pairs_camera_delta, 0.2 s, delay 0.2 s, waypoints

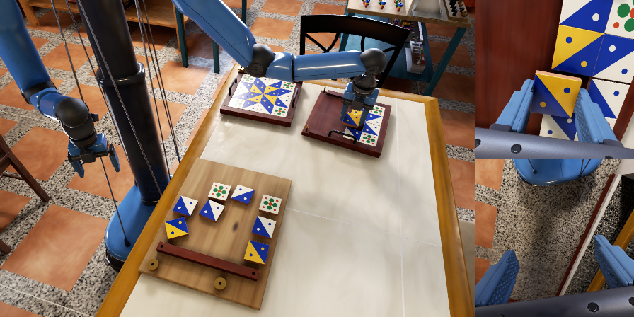R -421 32 1006, -1 67 74, 98 -15 14, 94. L 381 -134 1099, 4 60 80, 91 31 -27, 51. Base. Camera 1793, 1 -67 -74

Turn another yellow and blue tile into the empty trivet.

R: position x=+0 y=+0 z=+0 | L: position x=+0 y=+3 z=+3 rotation rx=+0.0 ry=+0.1 rz=+0.1 grip=-6 | base forward=+0 left=+0 turn_left=+0.0
